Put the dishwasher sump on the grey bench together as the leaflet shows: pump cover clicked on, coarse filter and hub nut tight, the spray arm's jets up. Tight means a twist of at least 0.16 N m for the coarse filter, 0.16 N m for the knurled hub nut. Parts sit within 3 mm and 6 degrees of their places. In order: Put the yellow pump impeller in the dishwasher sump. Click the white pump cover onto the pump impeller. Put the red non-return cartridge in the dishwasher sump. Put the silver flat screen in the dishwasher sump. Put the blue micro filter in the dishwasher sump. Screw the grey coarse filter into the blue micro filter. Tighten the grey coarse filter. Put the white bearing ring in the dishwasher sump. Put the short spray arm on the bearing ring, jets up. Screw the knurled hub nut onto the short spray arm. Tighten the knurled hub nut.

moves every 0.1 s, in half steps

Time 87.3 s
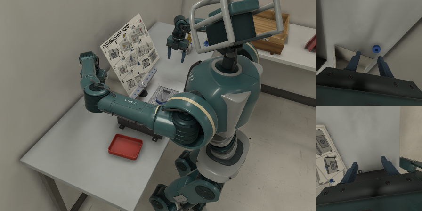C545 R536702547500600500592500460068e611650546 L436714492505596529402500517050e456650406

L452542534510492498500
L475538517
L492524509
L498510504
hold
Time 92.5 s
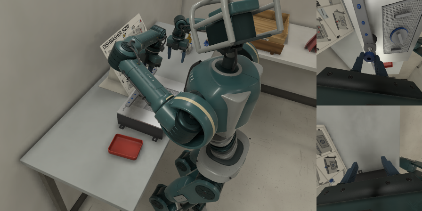C545 R536702547500600500592500460068e611650546 L492689484474594476567500426031e477623429

L500506500
L500512500
L500516500
L500514500
L500508500
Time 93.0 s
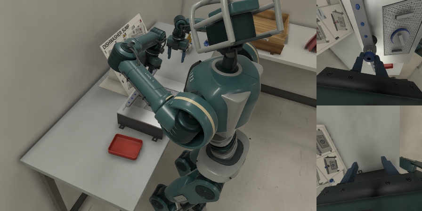C545 R536702547500600500592500460068e611650546 L492692484474594476567500426031e476624429

hold
hold
L500510500
L500518500
hold
hold
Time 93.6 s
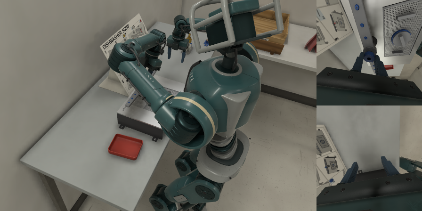C545 R536702547500600500592500460068e611650546 L492693484474594477567500426031e476625429

hold
L501504498500530500500
L501502498500562500500
L501502498501590498500
L501502498500606500500
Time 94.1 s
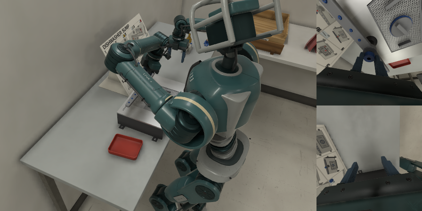C545 R536702547500600500592500460068e611650546 L492693484467594491526500403031e474624426

L501502498500618500500
L501502498498620499500
L501502498498620499500
L501502498498620499500
L501502498498618499500
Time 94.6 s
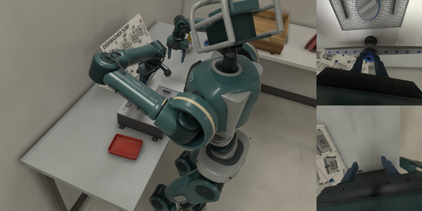C545 R536702547500600500592500460068e611650546 L492694484476594525428500431031e463624412

L501500498500616500500e462522433
L501500498500612500500
L501500498499606502500
L500500500499604502500
L500500500499602502500
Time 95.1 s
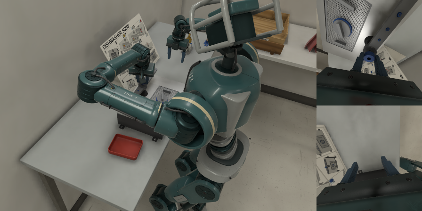C545 R536702547500600500592500460068e611650546 L492694484508594533402500522031e455632399

L500500500499604502500
L498500499499606502500
L498500499501608503500
L498500499502612501500
L497500501502616501500
